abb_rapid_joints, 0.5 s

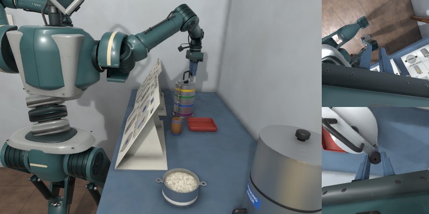R joints -46 137 13 63 -40 72 49, 515 -498 237, 1 1 -100, 86 51 1, 25. L joints 137 38 -105 128 -51 81 136, 281 110 321, -1 0 -100, 80 -59 -1, 18. Torso joints 362. Base. Camera -739 -478 521, 92 11 -38, 14 -99 5
T_ROB_R: MoveAbsJ [-46.3,137.2,12.6,62.9,-39.5,71.9,48.6], vmax, fine, tool0;
T_ROB_R: g_MoveTo 25.2;
T_ROB_L: MoveAbsJ [137.4,37.6,-104.7,128.2,-50.7,81.4,135.9], vmax, fine, tool0;
T_ROB_L: g_MoveTo 17.8;
Set_torso [361.8];
Set_base [0.0,0.0,0.0];

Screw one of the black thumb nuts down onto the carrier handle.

T_ROB_R: MoveAbsJ [-46.4,137.4,11.9,62.8,-38.9,71.9,114.0], vmax, fine, tool0;
T_ROB_R: g_MoveTo 18.9;
T_ROB_L: MoveAbsJ [137.4,37.5,-104.7,128.0,-50.6,81.4,135.9], vmax, fine, tool0;
Set_torso [360.9];
Set_base [0.1,0.0,0.0];
